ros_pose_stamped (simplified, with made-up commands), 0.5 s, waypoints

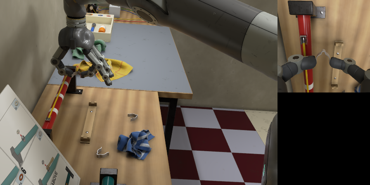R 765 -228 117, 0 -1 -100, -92 -39 1, 24, tips 0 -26 158, 30 109 169, 0 21 160, -30 108 169. Base. Camera 235 560 586, 31 -82 -48, -91 -40 9
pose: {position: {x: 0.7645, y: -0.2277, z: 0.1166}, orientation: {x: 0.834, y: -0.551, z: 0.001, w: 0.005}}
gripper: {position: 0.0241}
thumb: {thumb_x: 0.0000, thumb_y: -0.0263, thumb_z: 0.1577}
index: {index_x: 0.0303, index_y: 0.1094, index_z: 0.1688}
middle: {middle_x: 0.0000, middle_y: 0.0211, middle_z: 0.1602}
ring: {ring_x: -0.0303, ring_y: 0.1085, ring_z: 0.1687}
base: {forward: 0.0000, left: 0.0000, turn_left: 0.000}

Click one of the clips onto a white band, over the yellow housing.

pose: {position: {x: 0.7901, y: -0.1922, z: 0.1094}, orientation: {x: 0.841, y: -0.540, z: 0.000, w: 0.001}}
gripper: {position: 0.0094}
thumb: {thumb_x: 0.0000, thumb_y: -0.0242, thumb_z: 0.1568}
index: {index_x: 0.0303, index_y: 0.1103, index_z: 0.1678}
middle: {middle_x: 0.0000, middle_y: 0.0179, middle_z: 0.1589}
ring: {ring_x: -0.0303, ring_y: 0.1102, ring_z: 0.1680}
base: {forward: -0.0001, left: 0.0000, turn_left: 0.000}
